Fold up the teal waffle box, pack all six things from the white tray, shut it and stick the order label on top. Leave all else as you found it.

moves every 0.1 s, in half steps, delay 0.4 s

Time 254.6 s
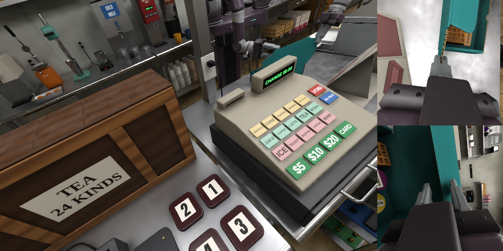C542 R605597473571512430504401487040e558523528 L656599481453587482468503595002e658511544

R475442531523498504500
R465434521525498505500
R455432508532498506494
R443448488544498508500
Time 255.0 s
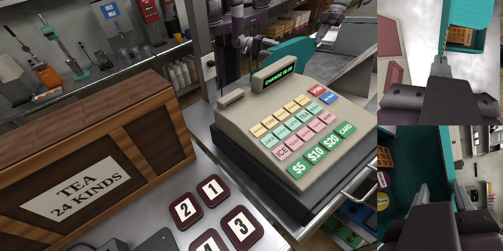C542 R603591478570520432506403477050e556512532 L656599481453586482469503595002e658511544

R429468470557498512493
R420482462564496515500
R417488458566498516496
R424498453564498519500
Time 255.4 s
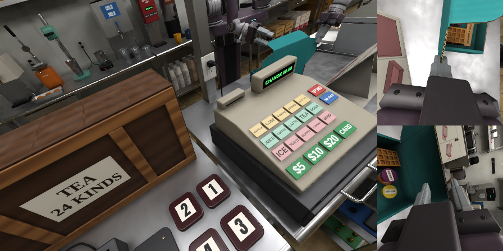C542 R593579480569540439512411455044e547492539 L656599481453586482469503595002e658511544

R438510450562498519500
R458526447558500518500
R474538446554500516497
R484544444552500517500
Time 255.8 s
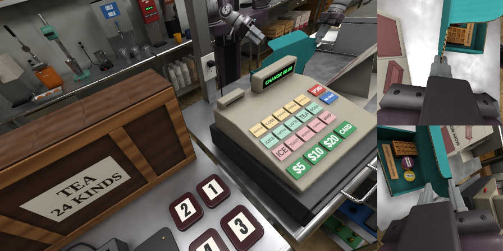C542 R577577471563570466521442421033e537484535 L656599481453586482469503595002e658511544

R486542448548500516500
R492528467530500511500
R496512491
hold
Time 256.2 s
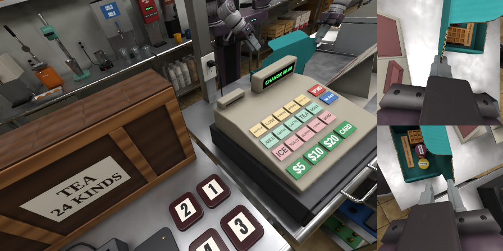C542 R570584459554584497526480406030e537499519 L656599481453586482469503595002e658511544

hold
R500498502500500500500
R500498500
hold
